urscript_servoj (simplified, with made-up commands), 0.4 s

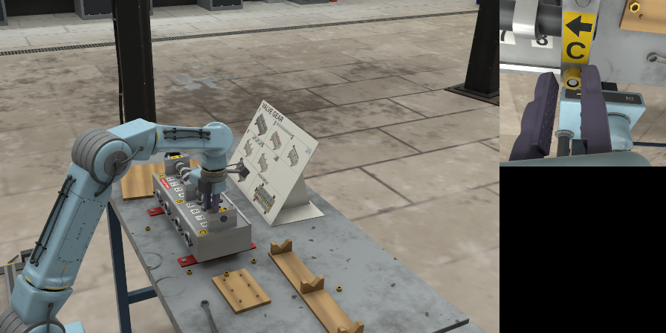R joints -18 26 4 82 -27 87 157, 553 187 183, -1 -1 -100, 35 -94 0, 20. Torso joints 437. Base. Camera 83 -1005 922, 39 81 -43, 90 -43 1
servoj([-0.3102, 0.4486, 0.0778, 1.4364, -0.4768, 1.5123, 2.7338])
rq_move(183)
set_torso([0.437])
set_base([0.000, 0.000, 0.0000])

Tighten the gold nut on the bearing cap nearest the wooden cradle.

servoj([-0.2399, 0.4620, 0.1811, 1.4219, -0.5268, 1.5121, 2.2016])
